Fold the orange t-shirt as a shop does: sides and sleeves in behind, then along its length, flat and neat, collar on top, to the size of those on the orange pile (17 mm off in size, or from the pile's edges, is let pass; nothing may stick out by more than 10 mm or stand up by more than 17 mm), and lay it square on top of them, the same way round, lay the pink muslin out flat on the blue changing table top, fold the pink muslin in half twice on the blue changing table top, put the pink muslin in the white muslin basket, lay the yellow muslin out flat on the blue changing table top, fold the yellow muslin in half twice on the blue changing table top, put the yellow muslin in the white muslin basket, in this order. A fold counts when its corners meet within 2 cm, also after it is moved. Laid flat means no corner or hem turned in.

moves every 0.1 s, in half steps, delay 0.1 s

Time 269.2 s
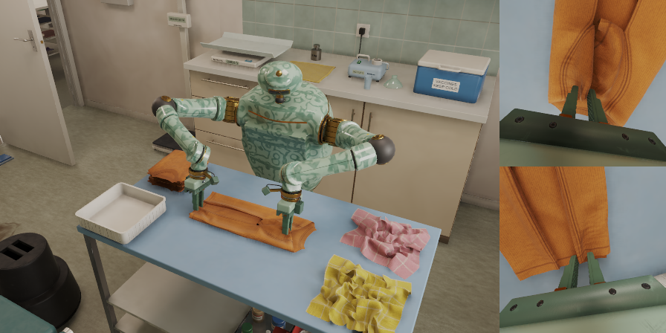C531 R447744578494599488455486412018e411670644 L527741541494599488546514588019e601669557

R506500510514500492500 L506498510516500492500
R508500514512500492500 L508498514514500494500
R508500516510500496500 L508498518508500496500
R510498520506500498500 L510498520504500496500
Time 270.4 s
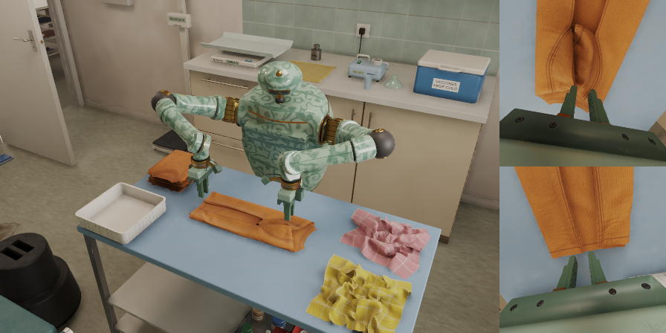C531 R451733590500600499458499409022e410665648 L529731551500600500542500591023e601664558

R504460530502484500500 L472452510502484500500
R502486512 L490482504
L500498500500498500500
hold
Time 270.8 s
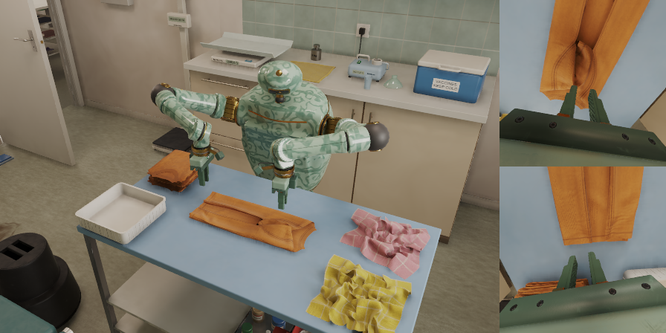C531 R452726595500600500467500406022e409660653 L524722553500600500533499594023e596659559

hold
hold
L500500500
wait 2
L500500500500494500500
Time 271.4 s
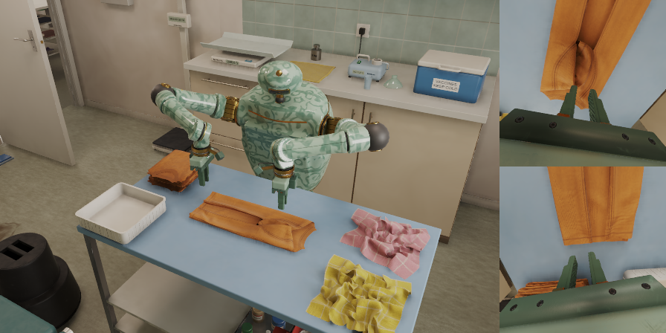C531 R452726595500600500466500406022e409660653 L524723553500600500533500594023e596659559

L500502498500486500500
L498504496500482500500
L498504496500480500500
L498506496500476500500
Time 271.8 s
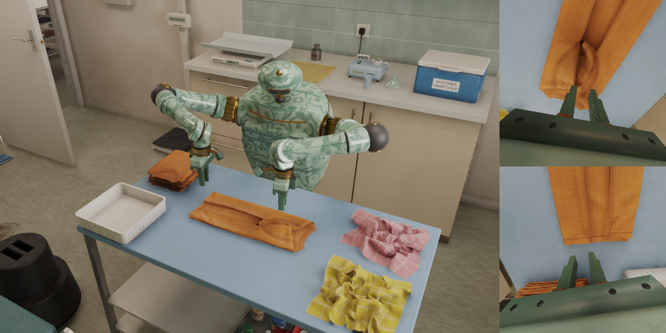C531 R452726595500600500466500406022e409660653 L524723552500600500524500597023e595659559

L498508496500474500503
L498510494500474500500
L498510494500472500500
L496510496500470500500
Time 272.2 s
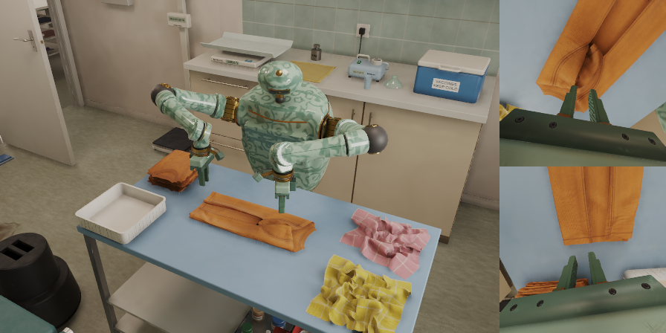C531 R452726595500600500466500406022e409660653 L523725551500600500505500600023e595661558

L496512496500468500500
L498514494500468500500
L498516494500466500500
L498516496498466500500
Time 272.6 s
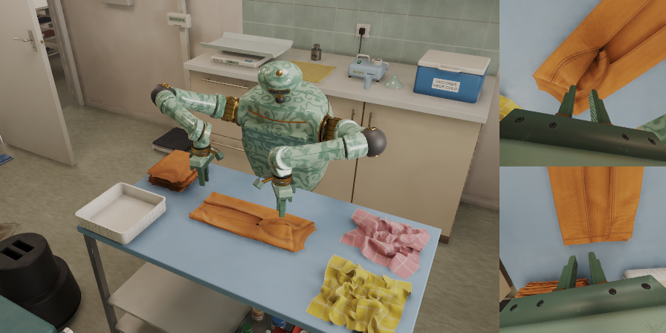C531 R452726595500600500466500406022e409660653 L523729549500600501478499597026e594663557

L498516498498466500500
L498516496500468500500
L498516496500468500500
L498518498500468500500
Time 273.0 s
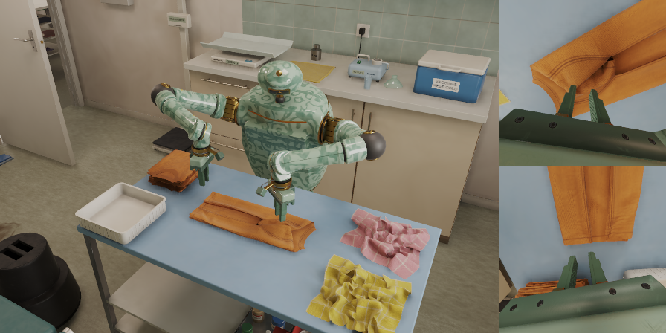C531 R452726595500600500466500406022e409660653 L522732548500600500457500590026e593665556

L498518498500470500500
L500520498500472500500
L500520498500476500500
L500522500500482500500
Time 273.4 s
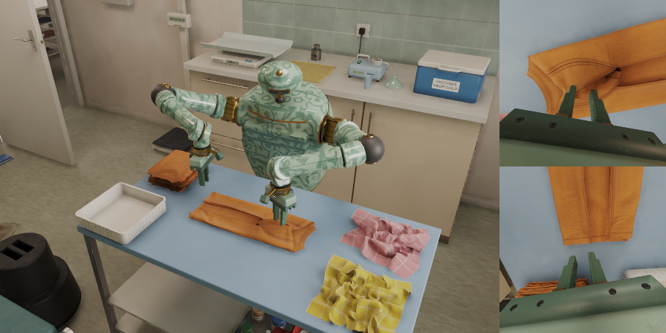C531 R452726595500600500466500406022e409660653 L522737548500600500437500578026e592669555

L500524502500486500500e496504498
L500526502e496504498
L500524500e500514496
L502514500e502508498
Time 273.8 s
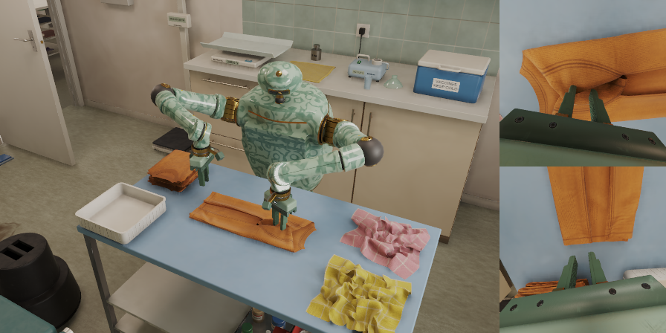C531 R452726595500600500466500406022e409661653 L521742548500600501432500574026e591670555

Le500500500
L500500502
hold
hold
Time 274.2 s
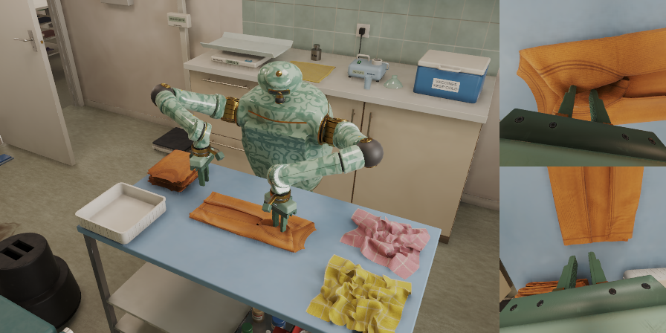C531 R452726595500600500466500406022e409661653 L522743548500600501432500574026e591671554

hold
L500502502
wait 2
L502500500
L502502500
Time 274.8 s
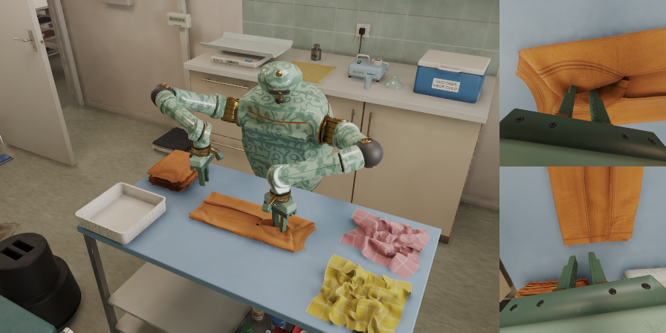C531 R452726595500600500466500406022e409661653 L522743548500600500433500574026e591671554

hold
hold
L500502502
hold
hold
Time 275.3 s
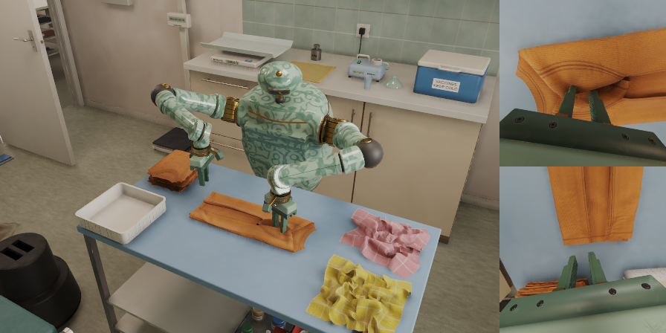C531 R452726595500600500466500406022e409661653 L522744548500600500433500574026e591671554

L500500500
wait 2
L500496500
L500480502
L498460502498498500500
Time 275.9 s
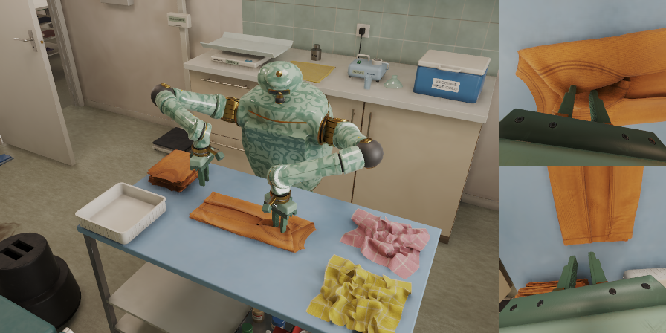C531 R452726595500600500466500406022e409661653 L522743548500600500433500574026e591670554

L494450504498496500500
L486448506500494502500
L472452508500490500500
L454454512500488500503
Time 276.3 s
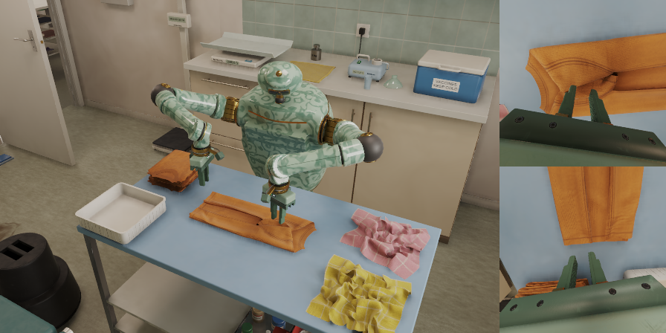C531 R452726595500600500466500406022e409661653 L518732549500600500429500570026e589665556

L438460518500488500500
L430470522500490500500
L428482522500490500500
L438490518500492500500
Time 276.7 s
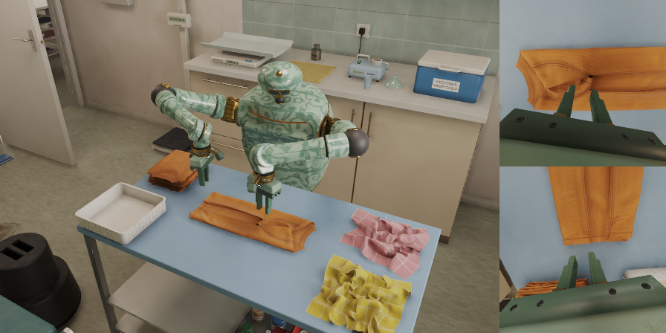C531 R452726595500600500466500406022e409661653 L504726552500600500424500564029e576662557

L464494510
L488498504
L500500502
hold
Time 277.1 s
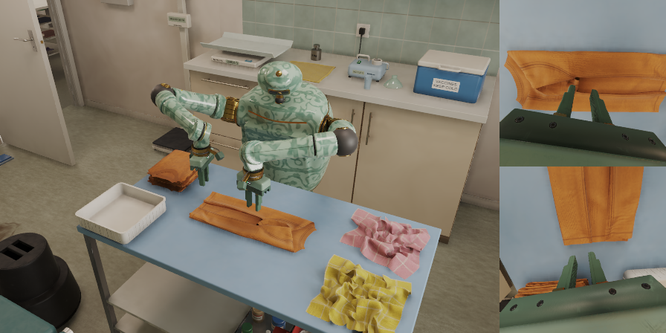C531 R452726595500600500467500406022e409661653 L499725554500600500422500563029e571662557

R502498500
R504498500 B500499500
R508498498 B500497500
R512500496 B501494500
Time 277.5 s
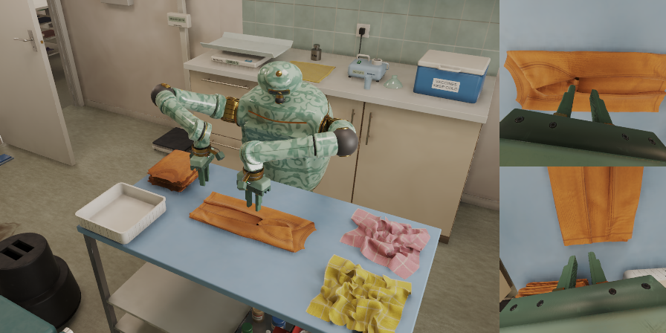C531 R452726595500600500467500406022e409660653 L499725554500600500422500563029e571662557

R514500496 B501491500
R518500494 B501489501
R522498492 B501488501
R526498490 B501487500
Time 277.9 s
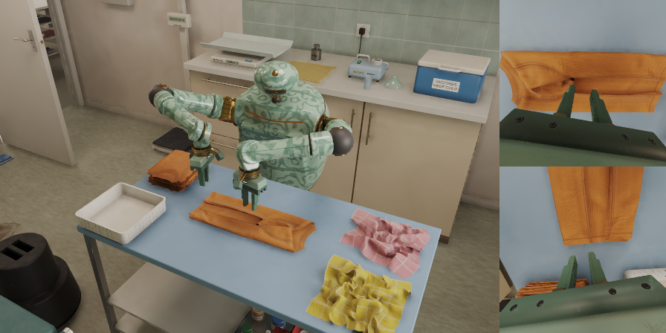C531 R452726595500600500467500406022e407660651 L495725555500600500422500563029e567662559

R528500490 B501485500
R528500490 B501484501
R528498490 B501484501
R528498490 B501485501
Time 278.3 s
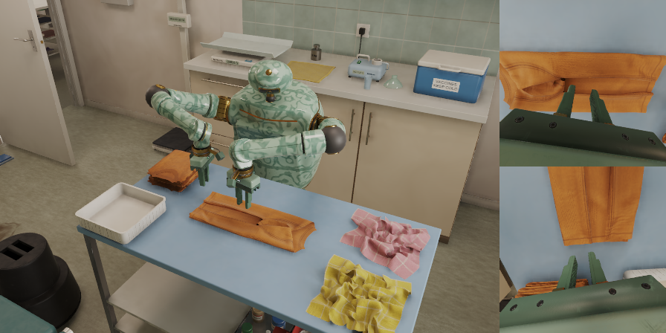C531 R452726595500600500467500406022e405660649 L490725558500600500422500563029e563662561

R526498490 B501486500
R524498490 B501487500
R522500492 B501488500
R518500494 B501489501
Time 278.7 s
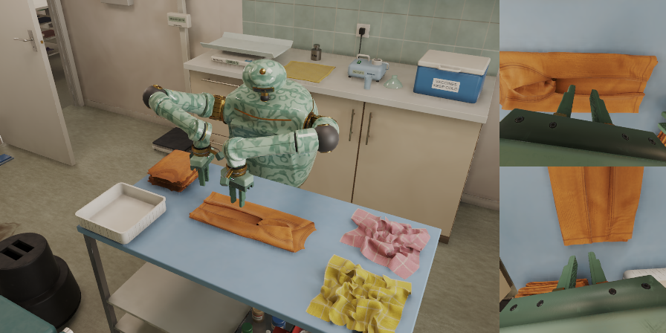C531 R452726595500600500467500406022e402660647 L484725560500600500422500563029e556662564

R514498496 B501492501
R510498498 B500495500
R508498498 B500497500
hold
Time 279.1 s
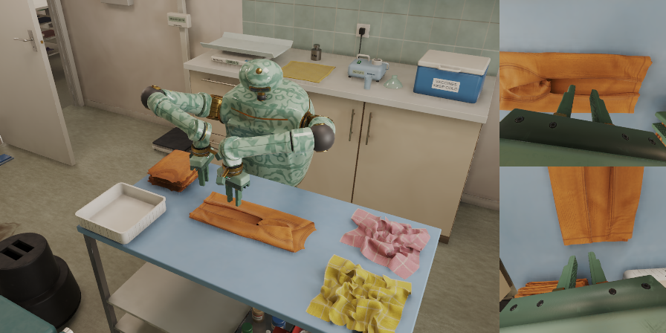C531 R452726595500600500467500406022e401660646 L482725561500600500422500563029e554662565

hold
hold
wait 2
R502500502500494500500 L494498502
R504500504498488500500 L486500502500498500500
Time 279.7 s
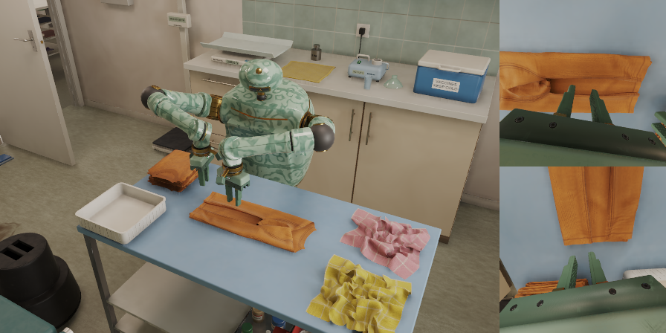C531 R452726595500600500467500405022e401660646 L482725561500600500422500563029e553662565

R504500506498482502500 L480500504500496500500
R504498506498480502500 L478498504500496500500
R504498508498480502500 L476498504500496500500
R504500508498478500503 L476500502498496500500
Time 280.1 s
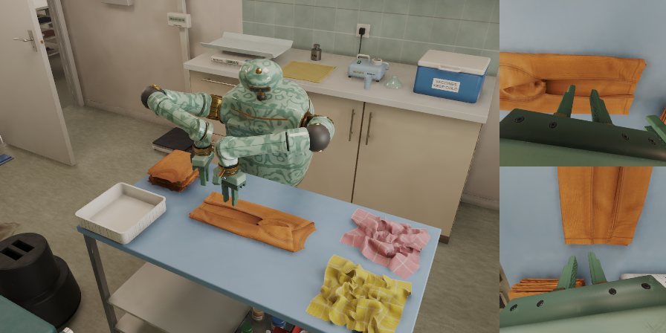C531 R453726596499600499478499402022e401659646 L478725562500600500421500561029e550662566

R506502508498476500500 L474502504498496500500
R506502508498474502500 L472502504500496500500
R506502508498472502500 L470500504500494498500
R506502508498470502500 L470500504
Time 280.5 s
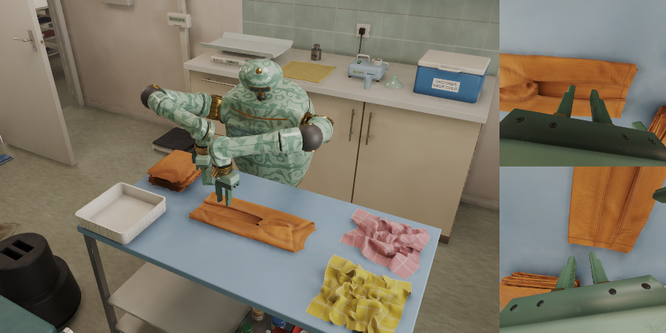C531 R454727597498600497496497400025e401659647 L472726562501600499419501559029e544663567

R506504506498470502500 L470504506498494500500
R506504506498468502500 L468504506498494500500
R506504508498468500500 L468504506500494500500
R506504508496468500503 L468504504500494500503
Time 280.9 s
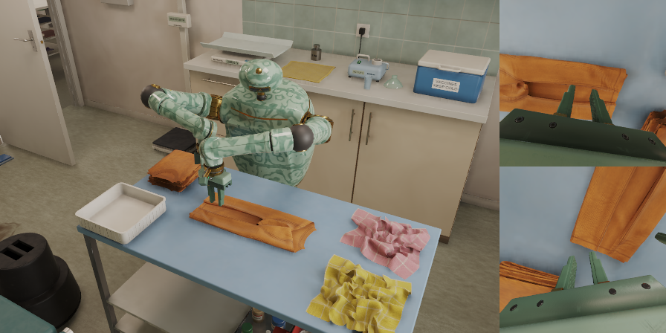C531 R455728599498600496519496402025e401659647 L466727563502600499417502555029e536664569

R506506506496468502500 L470504504500494500500
R506506506498468502500 L470506506498494500500
R506506508498466502500 L470508506498494500500
R506508508496466502500 L470506506498494500500
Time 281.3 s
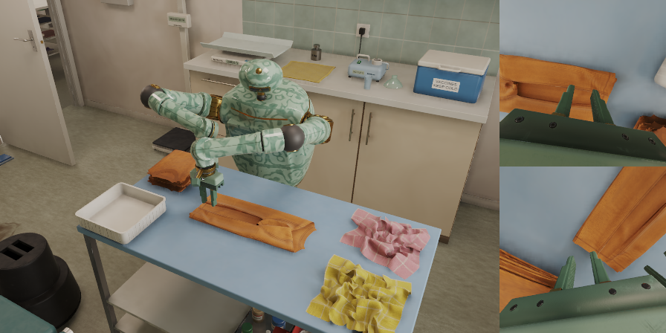C531 R456729600498600493542494409028e401659647 L459728564502600499414503551032e529666571

R504508506496468502500 L472506506500494500500
R504508504496470502500 L474506506500496500500
R506508504496470502500 L476508506498496498500
R506510504496470502503 L476510506
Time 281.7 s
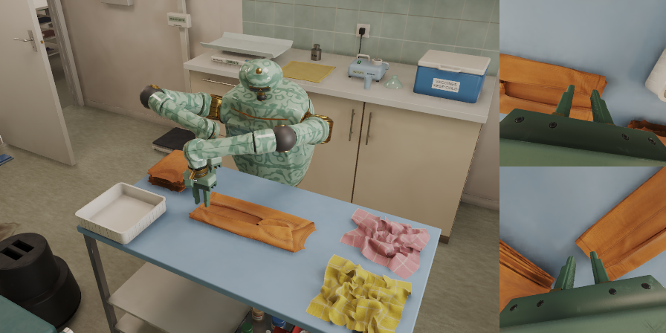C531 R457731601499599490564493424028e400660648 L452730565503600499412503548032e521668575

R508512502496472502500 L478514506498498498500
R508514500496474502500 L480516506498498498500
R508514500496476502500 L482516504498498498500
R506512500496476502500 L482516506498498498500
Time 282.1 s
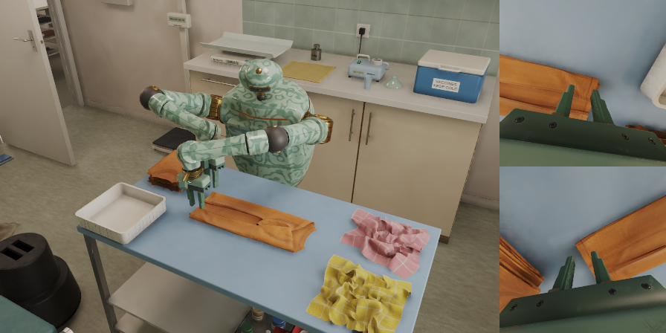C531 R458734601500599487577492437031e400661647 L448733566505600498411505546032e517670578

R506512500496478502500 L484516506498498498500
R506512500496480502500 L486514504498498498500
R504510500498484502500 L490512502498498498500
R504508500498486502500 L492512504
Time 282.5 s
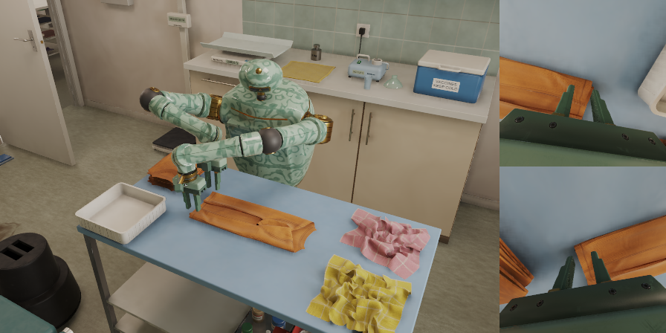C531 R460737601501599484587492452031e400662646 L444736567507600496411508545032e511674582

R504506500498490500500
L498500502
L500498500
hold
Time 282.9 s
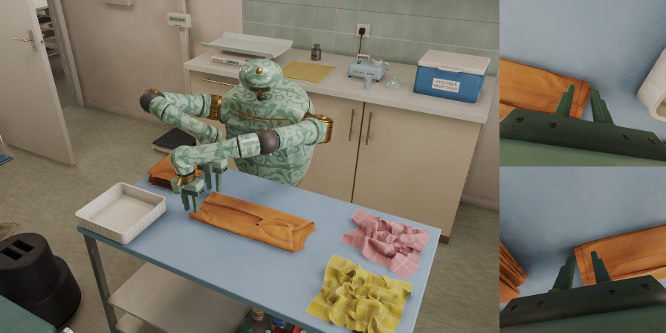C531 R460738601502599484590491458031e400663646 L443738567507600496411508544032e510675582

R500498500500502500503 L500500502500500500503
R498506500 L500508506
R496514500 L500516512500498498500
R496518502 L500520510
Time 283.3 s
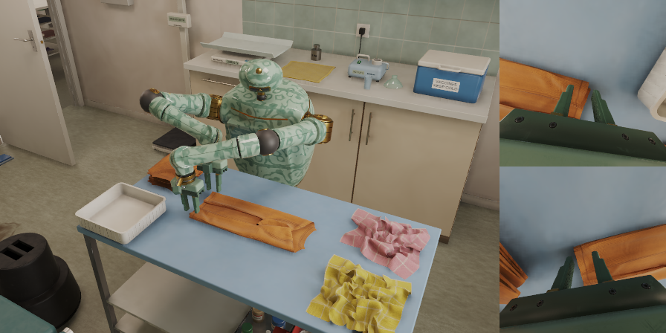C531 R460739601502599484590491457034e400663646 L443739568508600496411508544035e510675582

R498518502 L500518508
R500516502 L502516504
R502512500 L502514502
R500506500
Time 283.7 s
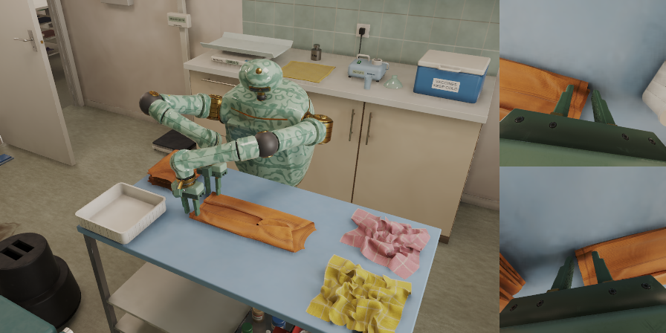C531 R459743601502599484590491457034e399666645 L443744569508600496410509544035e509678582

hold
hold
L500500500
hold
hold
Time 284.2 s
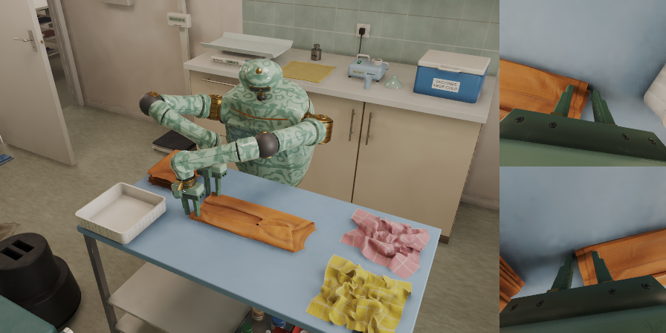C531 R459743601502599484590491457034e399666645 L443744569508600496410509544035e509678582

L502498502
R502500500 L502500502
R502502500
R502504500 L500504500
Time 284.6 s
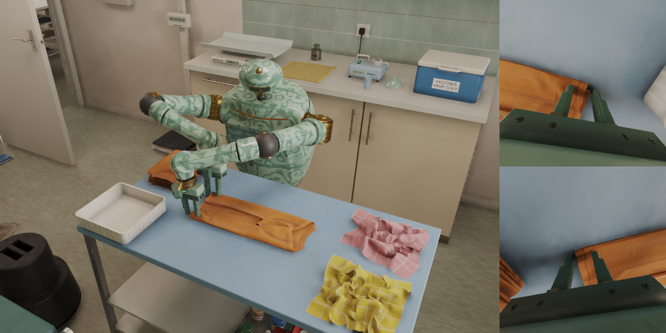C531 R459744600502599484590491457034e399666645 L443744569508600496410509543035e509678582

R500504500 L500506500
R500504500 L502506502
R500504500 L502504502
R500504500 L502504500
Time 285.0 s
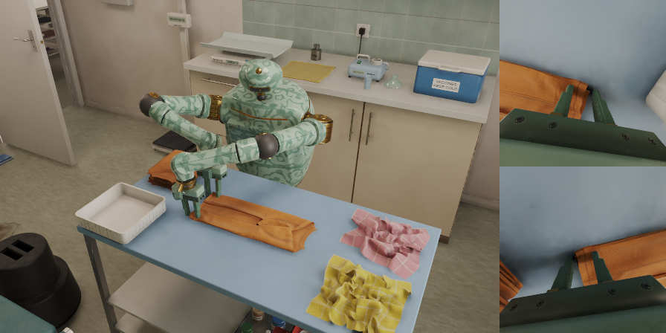C531 R459745600502599484590491457034e399666644 L443745569508600496410509543035e509679582

R500504500 L500504500
R502504500 L500504500
R502504500 L502504500
R500504500 L502504500
